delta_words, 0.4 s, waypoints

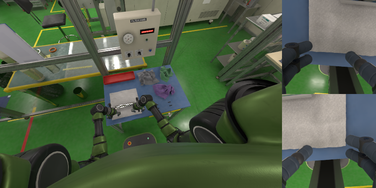R -26 899 294, 0 100 0, 97 0 24, 49, tips 0 -34 145, 12 33 146, -12 33 146. L -248 899 241, 0 100 0, 97 0 23, 50, tips 0 34 145, 12 -33 147, -12 -33 147. Base. Camera 1753, 0 88 47, 100 0 0

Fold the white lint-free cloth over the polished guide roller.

R left 4 down 38 near 7 tipaway 0 close 1t500500500i500499500m500499500 L left 1 down 38 near 5 tipaway 0 open 1t500500500i500500500m500500500 B500500500
